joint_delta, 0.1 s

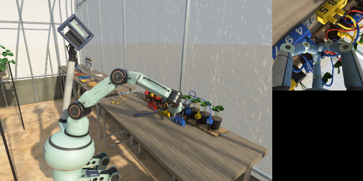R joints 48 36 70 62 77 -106, 556 -318 76, 57 50 -65, 54 37 76, 1, tips 0 -7 131, 9 2 134, -8 2 134. Torso joints 68. Base. Camera -234 -1079 561, 50 81 -30, 85 -52 -1

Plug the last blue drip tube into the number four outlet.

R497504497501497501507t500511492i478490480m522490480 B500500500
